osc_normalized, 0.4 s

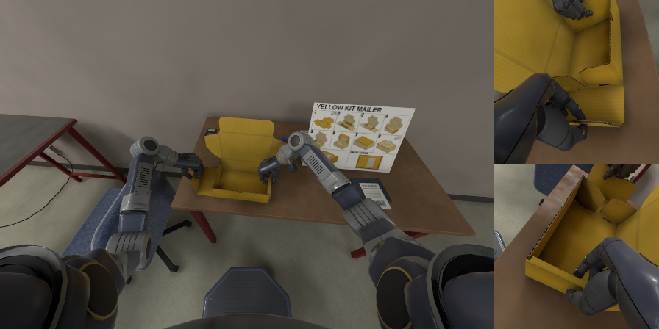R 495 -89 45, -20 -7 -98, 14 99 -9, 3, tips 13 28 123, 18 46 120, 6 46 64, -10 44 56, -22 42 50. L 514 218 68, 0 -3 -100, -36 93 -3, 0, tips 15 -29 123, 19 -44 122, 6 -44 73, -10 -40 65, -21 -39 58. Base. Head 0 52. Camera 108 1 664, 62 0 -78, 0 -100 0

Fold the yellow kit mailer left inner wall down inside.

[-0.003, -0.001, -0.016, 0.005, -0.007, 0.106, 1.00, 0.000, 0.000, 0.000, 0.002, -0.004, -0.006, 0.001, -0.007, -0.006, 0.000, 0.000, 0.000, 0.000, 0.000, 0.000, -0.131, 0.000, 0.005, -0.001, -0.001, 0.098, 1.00, 0.007, -0.067, -0.030, 0.010, 0.058, -0.037, 0.000, -0.001, -0.023, 0.000, 0.000, -0.017, 0.001, 0.000, -0.017, 0.000, 0.000, 0.000, 0.000, 0.000]
